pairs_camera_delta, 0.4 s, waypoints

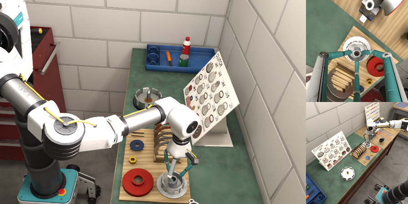R 80 281 1079, -7 76 64, -99 1 -11, 36, tips 0 -26 198, 20 11 198, -21 12 198. Base. Camera 977, 7 -76 -64

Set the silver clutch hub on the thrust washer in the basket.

position x=-2 y=+22 z=+18 rotation rx=+0.0 ry=+0.0 rz=-0.1 grip=+8 thumb thumb_x=+0 thumb_y=-2 thumb_z=+1 index index_x=+5 index_y=+3 index_z=+1 middle middle_x=-4 middle_y=+2 middle_z=+1 | base forward=+0 left=+0 turn_left=+0.0
